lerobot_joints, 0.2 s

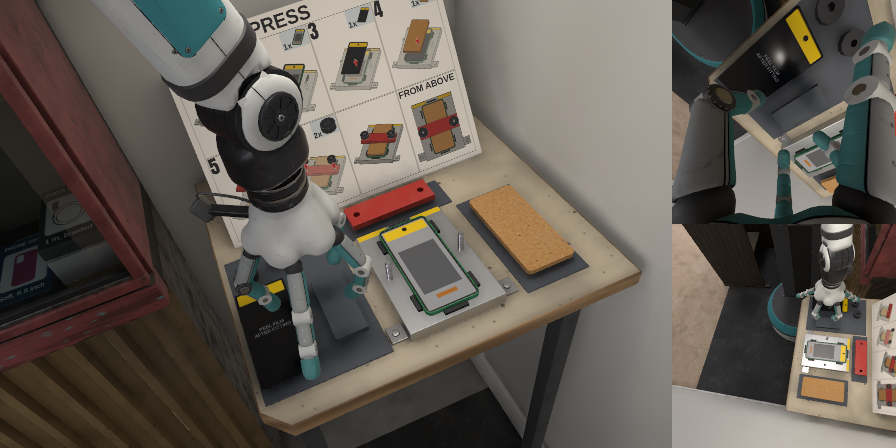R joints -26 41 120 0 19 26, 453 190 89, 1 0 -100, 100 1 1, 79, tips 0 -48 147, 109 -35 133, 28 38 146, -28 39 146, -112 -36 130. Torso joints 858. Camera 423 -204 575, 13 69 -71, 92 -35 -17
{"j1.pos": -25.8, "j2.pos": 40.5, "j3.pos": 119.6, "j4.pos": -0.5, "j5.pos": 19.5, "j6.pos": 25.7, "grip.pos": 50, "thumb_x.pos": 0.0, "thumb_y.pos": -47.8, "thumb_z.pos": 146.5, "index_x.pos": 108.8, "index_y.pos": -35.2, "index_z.pos": 133.0, "middle_x.pos": 27.9, "middle_y.pos": 38.5, "middle_z.pos": 146.3, "ring_x.pos": -28.3, "ring_y.pos": 38.6, "ring_z.pos": 146.2, "little_x.pos": -111.8, "little_y.pos": -36.1, "little_z.pos": 130.3, "t1.pos": 858.0}

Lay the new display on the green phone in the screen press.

{"j1.pos": -28.5, "j2.pos": 40.2, "j3.pos": 125.4, "j4.pos": -1.0, "j5.pos": 14.2, "j6.pos": 29.3, "grip.pos": 51, "thumb_x.pos": 0.0, "thumb_y.pos": -48.1, "thumb_z.pos": 146.3, "index_x.pos": 111.0, "index_y.pos": -36.3, "index_z.pos": 130.8, "middle_x.pos": 28.4, "middle_y.pos": 38.0, "middle_z.pos": 146.5, "ring_x.pos": -28.6, "ring_y.pos": 38.8, "ring_z.pos": 146.3, "little_x.pos": -113.8, "little_y.pos": -36.8, "little_z.pos": 128.2, "t1.pos": 858.0}
